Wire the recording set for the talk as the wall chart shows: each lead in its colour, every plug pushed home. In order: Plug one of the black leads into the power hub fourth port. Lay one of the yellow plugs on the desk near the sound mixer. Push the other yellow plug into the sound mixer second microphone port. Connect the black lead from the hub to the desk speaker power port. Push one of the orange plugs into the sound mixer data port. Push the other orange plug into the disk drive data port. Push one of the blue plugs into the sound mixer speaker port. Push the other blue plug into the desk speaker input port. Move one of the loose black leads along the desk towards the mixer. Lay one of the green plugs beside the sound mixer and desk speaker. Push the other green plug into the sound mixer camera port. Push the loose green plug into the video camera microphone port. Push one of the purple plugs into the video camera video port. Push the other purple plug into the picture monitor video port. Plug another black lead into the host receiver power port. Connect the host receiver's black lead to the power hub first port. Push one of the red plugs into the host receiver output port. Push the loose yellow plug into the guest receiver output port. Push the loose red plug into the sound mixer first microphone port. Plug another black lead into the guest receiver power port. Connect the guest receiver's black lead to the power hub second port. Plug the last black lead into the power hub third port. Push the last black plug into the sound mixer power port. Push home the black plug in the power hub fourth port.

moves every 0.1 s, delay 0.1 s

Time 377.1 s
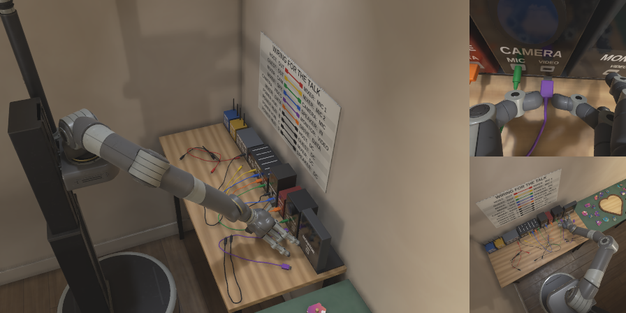C540 R547834532570569519532492406011t500480660i530594676m500515660r470595676e436714493

hold
R502500500504499502500
R503500500508498503500
R505500501507498502500
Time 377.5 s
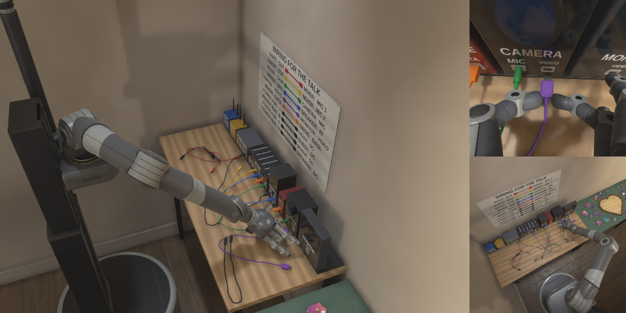C540 R547834533569569522533497406011t500480660i530594676m500515660r470595676e435715493

R506501502504499502500
R507500503
R506500502
R505500502
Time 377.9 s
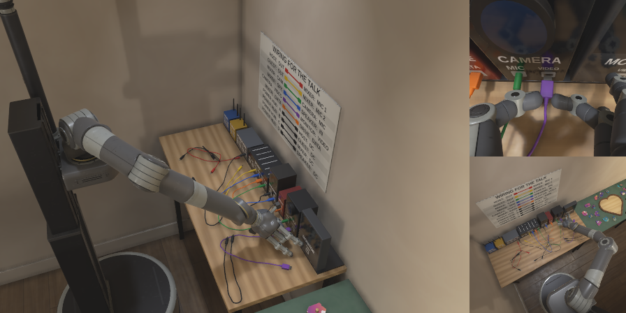C540 R550834534567569527535503406011t500480660i530594676m500515660r470595676e435718492

R505499502
R504499502
hold
hold
R503499499500501499500
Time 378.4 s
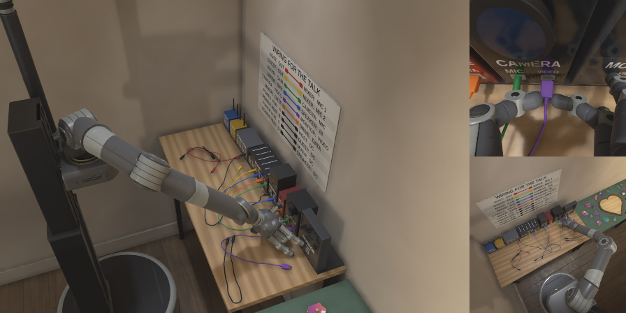C540 R551834534567569527534503406011t500480660i530594676m500515660r470595676e436718493

R505499498500503499500
R506499499
R508499500
R511500501
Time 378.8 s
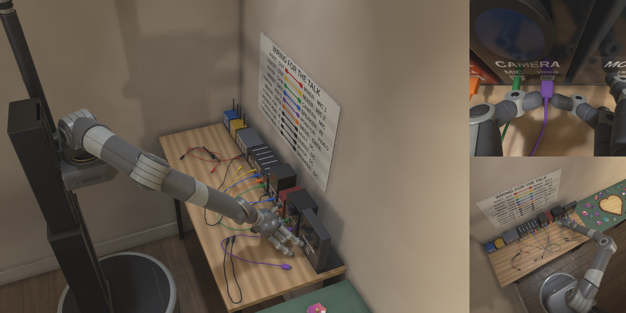C540 R551834534568569525532503405012t500480660i530594676m500515660r470595676e436718494

R512501502
R513501502499502500500
R513501501499502500500
R512500499500501499500
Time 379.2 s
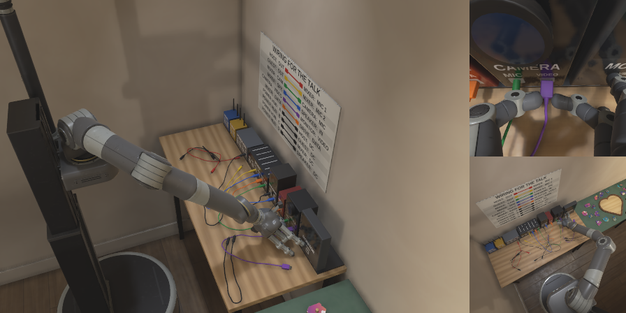C540 R552834534568569524530503405012t500480660i530596676m500515660r470595676e438718496

R511500499500501499500
R507500500499501500500
R504499500
hold
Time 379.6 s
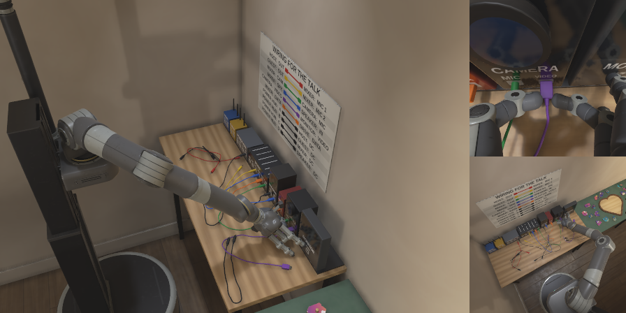C540 R553834534569569522528502404012t500481659i530595676m500516661r470595676e439717497

hold
R502500501
R500500501t500515491m500478486
Rt500505497m500492496
